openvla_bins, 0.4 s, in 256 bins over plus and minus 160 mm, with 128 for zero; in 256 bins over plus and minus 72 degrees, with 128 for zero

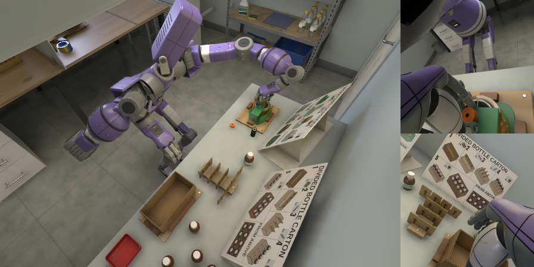R -126 57 827, 3 59 81, 80 47 -38, 96, tips 15 -12 123, 21 106 124, 4 106 125, -13 107 122. L 339 -175 1158, 4 58 81, 100 -1 -4, 20, tips 15 -29 124, 24 -63 125, 6 -65 125, -10 -41 65. Base. Camera 935, -3 -59 -81

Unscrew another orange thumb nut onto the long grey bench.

128 128 128 128 128 128 255 128 128 128 128 128 128 128 128 128 128 128 128 128 128 128 126 82 64 8 129 123 126 127 131 127 128 130 127 128 128 126 128 128 128
